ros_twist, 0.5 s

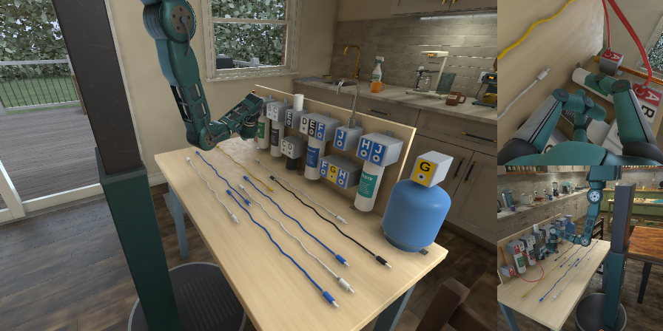R 451 221 153, 43 67 -61, 61 28 74, 27, tips 0 29 107, 16 9 152, -16 9 152. Base. Camera -134 -735 579, 47 75 -46, 85 -53 0

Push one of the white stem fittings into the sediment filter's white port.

twist: {linear: {x: 0.026, y: -0.032, z: -0.082}, angular: {x: -0.22, y: -0.19, z: 0.62}}
gripper: {position: 0.027}
thumb: {thumb_x: 0.000, thumb_y: 0.000, thumb_z: 0.000}
index: {index_x: 0.000, index_y: 0.000, index_z: 0.000}
middle: {middle_x: 0.000, middle_y: 0.000, middle_z: 0.000}
cmd_vel: {linear: {x: 0.000, y: 0.000}, angular: {z: 0.000}}
